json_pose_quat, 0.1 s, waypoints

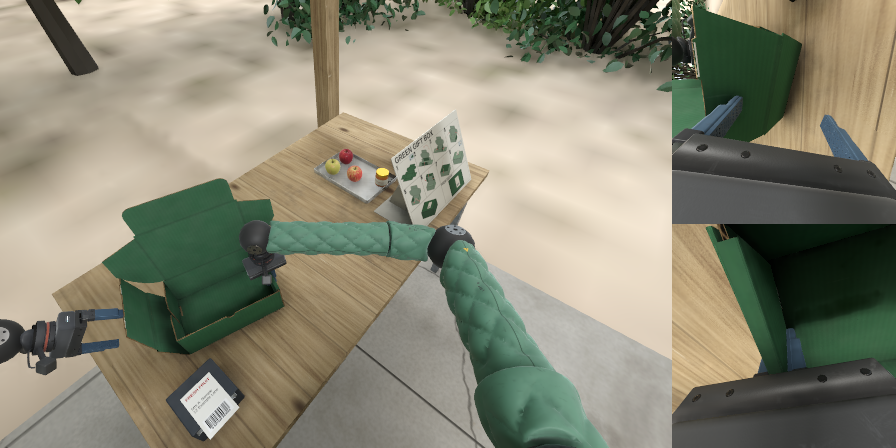R 779 -163 27, 1 -1 -100, 7 100 -1, 9. L 808 219 113, -6 -78 -63, 5 62 -78, 110. Base. Camera 244 -53 843, 56 -37 -74, -56 -83 -1
{"right": {"position": [0.779, -0.163, 0.027], "rotation": [0.004, 0.037, 0.999, -0.003], "gripper": 0.009}, "left": {"position": [0.808, 0.219, 0.113], "rotation": [0.015, -0.035, -0.901, 0.433], "gripper": 0.110}, "base": [0.000, 0.000, 0.000]}

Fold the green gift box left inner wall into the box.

{"right": {"position": [0.779, -0.163, 0.025], "rotation": [0.001, 0.037, 0.999, -0.002], "gripper": 0.000}, "left": {"position": [0.806, 0.190, 0.115], "rotation": [0.016, -0.035, -0.892, 0.451]}, "base": [0.000, 0.000, -0.001]}
